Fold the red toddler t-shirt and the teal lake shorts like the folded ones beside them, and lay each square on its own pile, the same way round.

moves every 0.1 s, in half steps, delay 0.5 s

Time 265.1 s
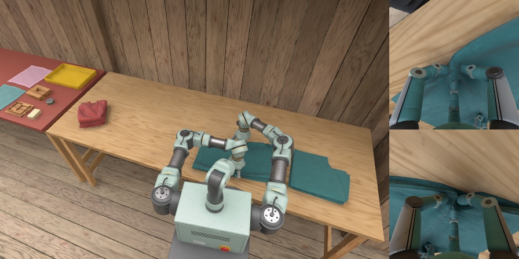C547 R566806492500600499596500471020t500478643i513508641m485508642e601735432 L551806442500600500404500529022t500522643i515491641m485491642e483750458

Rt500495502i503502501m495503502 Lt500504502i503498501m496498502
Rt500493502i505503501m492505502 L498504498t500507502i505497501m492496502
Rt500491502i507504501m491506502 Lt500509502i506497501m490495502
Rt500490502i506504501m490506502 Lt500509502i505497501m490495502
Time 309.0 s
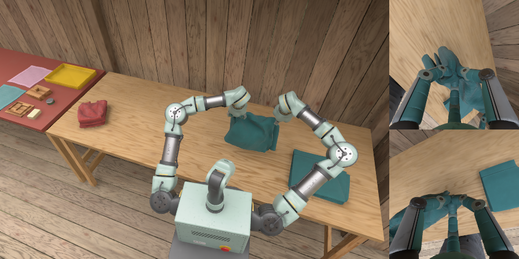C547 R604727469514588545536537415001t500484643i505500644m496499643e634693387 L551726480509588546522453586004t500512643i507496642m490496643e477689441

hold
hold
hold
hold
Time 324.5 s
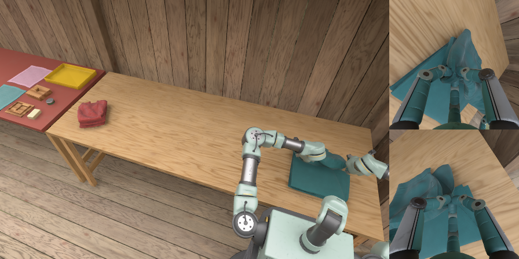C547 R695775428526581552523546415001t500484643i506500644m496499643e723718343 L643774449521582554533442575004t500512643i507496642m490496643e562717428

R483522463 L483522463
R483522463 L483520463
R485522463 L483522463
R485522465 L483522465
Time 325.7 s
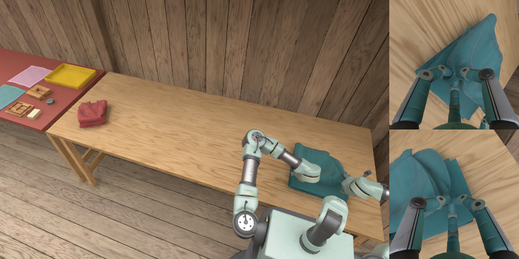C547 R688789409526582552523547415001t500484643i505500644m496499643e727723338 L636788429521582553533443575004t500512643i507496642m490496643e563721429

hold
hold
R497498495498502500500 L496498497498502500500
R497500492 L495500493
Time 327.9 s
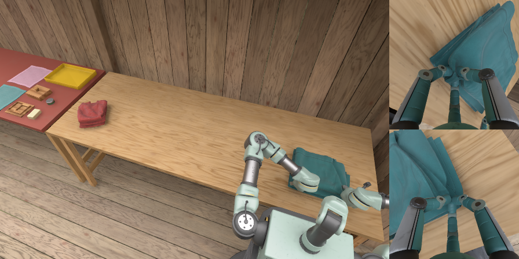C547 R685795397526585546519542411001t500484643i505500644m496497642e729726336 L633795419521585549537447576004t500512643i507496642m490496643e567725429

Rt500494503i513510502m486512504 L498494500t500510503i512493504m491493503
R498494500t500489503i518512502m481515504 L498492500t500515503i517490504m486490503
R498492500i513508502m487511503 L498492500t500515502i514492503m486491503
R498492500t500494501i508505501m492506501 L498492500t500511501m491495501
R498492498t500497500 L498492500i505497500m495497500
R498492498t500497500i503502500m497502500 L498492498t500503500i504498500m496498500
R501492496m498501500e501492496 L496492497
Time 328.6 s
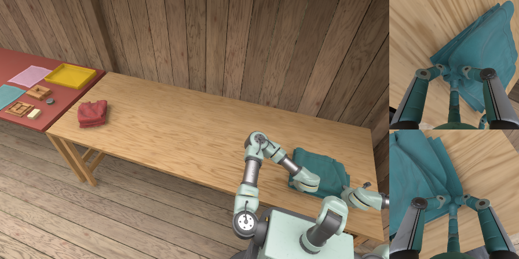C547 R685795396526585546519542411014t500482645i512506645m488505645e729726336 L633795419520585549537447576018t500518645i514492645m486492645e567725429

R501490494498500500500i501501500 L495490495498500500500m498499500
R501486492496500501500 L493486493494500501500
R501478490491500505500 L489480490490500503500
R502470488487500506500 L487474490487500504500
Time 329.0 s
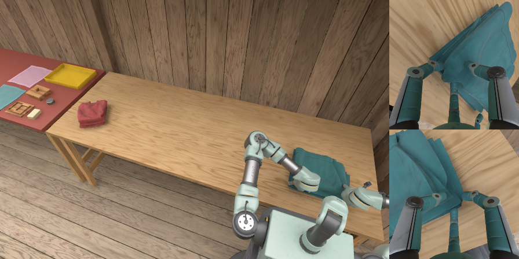C547 R685794396526585546519542411036t500474647i523513646m477513647e729726336 L633794419520585549537447577044t500531647i526485647m475485646e566724429

R502464488485500506500 L487468490485500506500
R499460490483500506500 L487462490483500508500
R501454492481500507500 L489454492481500507500
R501450494479500507500 L491448495481500507500
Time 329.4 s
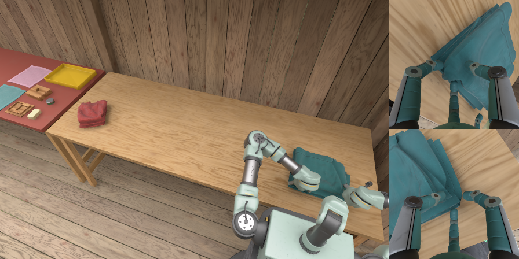C547 R686793395526586544519540410039t500472647i524514646m476514647e729724335 L633792418520586547537449578048t500532647i528484647m472484646e566723429

R501454496483500506500 L492456497483500506500
L494474497
hold
R498496500500500500500
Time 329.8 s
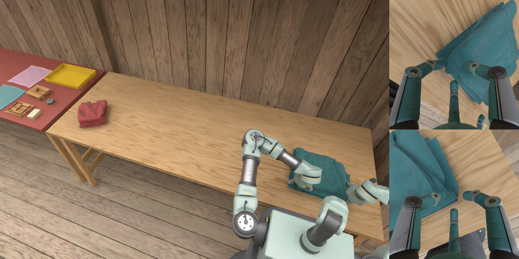C547 R687787393522591535517532407039t500472647i524514646m476514647e729720332 L631787416517591538539459582048t500532647i528484647m472484646e562721429

hold
hold
hold
R496488497i501500500 L496488497
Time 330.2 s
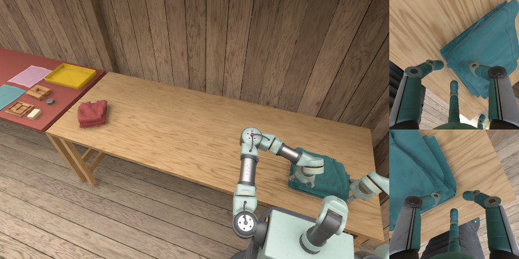C547 R687780393519594527516524404039t500472647i524514646m476514647e728716331 L630780415514595529540468586048t500532647i528484647m472484646e559718429

R496478497t500499500i501501500m499501500 L496478497t500501500
R497464495502500502500 L494464497
R495454495t500498500i502501500m498501500 L493454495500498500500i501499500m499499500
R495448495502498502500 L493446495
R494444497t500498500m498501500 L493444495500496500500t500501500
R494442497 L491442495m499500500
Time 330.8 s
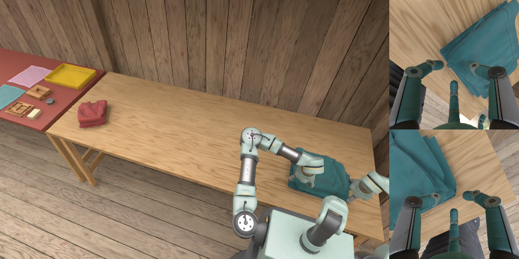C547 R687779393519594527516524404040t500472647i524514646m476514647e728715331 L630779415514595529540468586048t500532647i528484647m472484646e559718429

R494442497t500498500i502501500m498501500 L491442495t500501500i501500500m499500500
R495440495502498502500e490470486 L491442495498498500500
R495442495t500498500i502501500m498501500 L493442495498496500500t500501500i502499500m499499500
R495442495 L493442495
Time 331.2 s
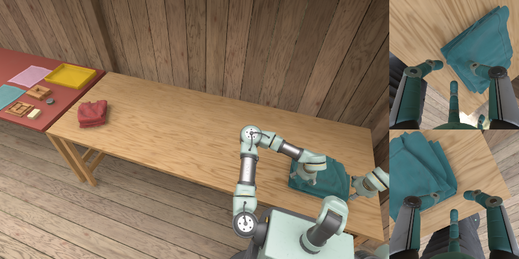C547 R686772392517594528517525405044t500470647i526515646m474515647e727712328 L629771415513595529539468586050t500533647i529483647m471483646e558713427

R494442497502500500500t500498500i502501500 L493442495t500501500m499499500
R494442497502500500500 L491442495500498500500t500501500
R494442497t500498500m498501500 L491444495500496500500t500501500m499499500
R494442497502498502500 L491442495t500501500
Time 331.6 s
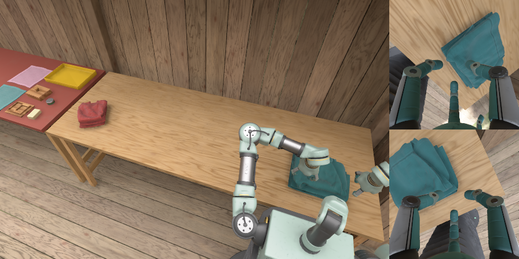C547 R686761392516594528517526405047t500468647i528516646m472516647e726707326 L628761414513595529538468587052t500534647i529483647m471483647e556706425

R495442495t500498500i502501500m498501500 L493442495t500501500i501499500m499499500
R495442495 L493442495500498500500t500501500m499500500
R495442495t500498500i502501500m498501500 L491442495500496500500t500501500m499500500
R492442497502500502500m499501500 L491444495m499500500
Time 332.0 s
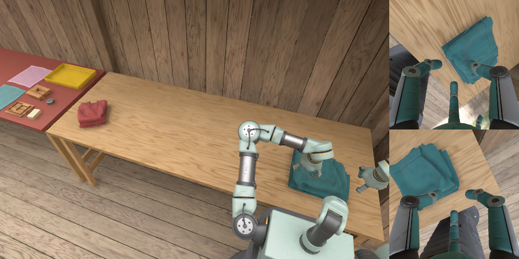C547 R685751391515594529517527405051t500466647i529517646m471517647e724702323 L627751413512595529536469588054t500535647i531482647m470482647e554699422

R492442497t500498500i501501500m498501500 L491442495498496500500t500501500i501499500m499499500
R494444497502498502500t500499500 L493446495
R497448495t500499500i501501500 L493448493
R496456497 L493458495500498498500
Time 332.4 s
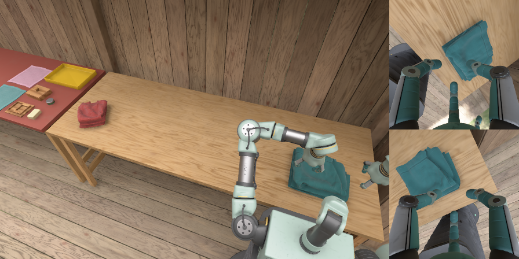C547 R685741391514594530518528406055t500464647i531518646m469518647e723698321 L626740412512595529535469588056t500536647i531482647m469482647e553693418

R494466497502500500500 L493468495
L494480497
R496490497 L496490499
hold
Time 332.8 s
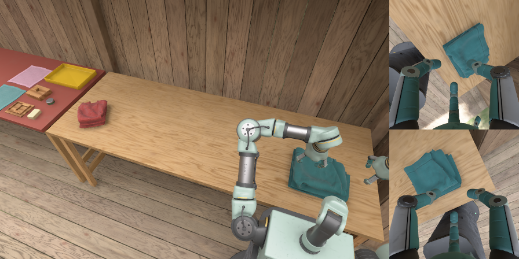C547 R684730390513594531518529406058t500463647i532519647m468519647e720693320 L625730412511595528533470589058t500537647i532481647m468481647e552687414

hold
hold
R496498499
hold
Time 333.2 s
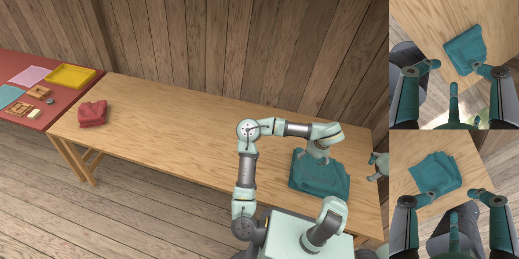C547 R684725390512594532518530406059t500462647i533519647m467519647e719691319 L624725411512595528532469590059t500537647i532481647m468481647e551684412

hold
hold
hold
hold
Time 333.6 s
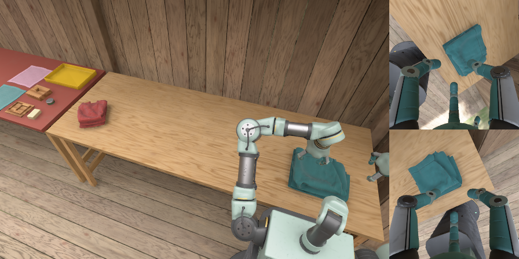C547 R684725390512594532518530406059t500462647i533519647m467519647e719691319 L624725411512595528532469590059t500537647i532481647m468481647e551684412

hold
hold
hold
hold
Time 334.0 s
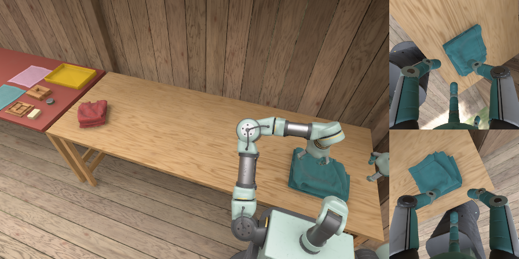C547 R684725390512594532518530406059t500462647i533519647m467519647e719691319 L624725411512595529532469590059t500537647i532481647m468481647e551684412

done
